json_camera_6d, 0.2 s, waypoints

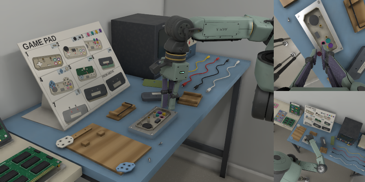R 108 40 944, -7 93 37, -46 -36 81, 13. Base. Camera 487, 0 -91 -41
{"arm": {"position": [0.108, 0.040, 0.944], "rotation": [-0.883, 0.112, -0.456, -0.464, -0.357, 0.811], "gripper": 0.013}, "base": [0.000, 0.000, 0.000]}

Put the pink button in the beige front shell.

{"arm": {"position": [0.085, 0.043, 0.947], "rotation": [-0.964, 0.028, -0.264, -0.253, -0.394, 0.884], "gripper": 0.009}, "base": [0.000, 0.000, 0.000]}
